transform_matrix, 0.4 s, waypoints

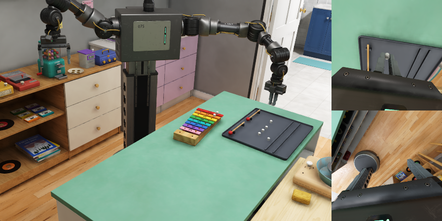R 350 -527 1147, 0 0 -100, 0 -100 0, 110. L 448 647 870, 1 0 -100, 86 51 1, 13. Base. Camera 1994 -529 1688, -85 29 -44, 30 95 5
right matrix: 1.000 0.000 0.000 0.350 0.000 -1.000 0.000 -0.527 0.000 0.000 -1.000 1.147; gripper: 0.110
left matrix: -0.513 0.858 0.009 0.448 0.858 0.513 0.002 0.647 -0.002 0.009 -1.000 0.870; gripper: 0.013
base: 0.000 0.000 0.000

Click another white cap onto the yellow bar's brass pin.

right matrix: 1.000 0.000 0.000 0.350 0.000 -1.000 0.001 -0.528 0.000 -0.001 -1.000 1.147
left matrix: -0.067 0.998 -0.003 0.454 0.998 0.067 -0.002 0.523 -0.002 -0.003 -1.000 0.888; gripper: 0.000
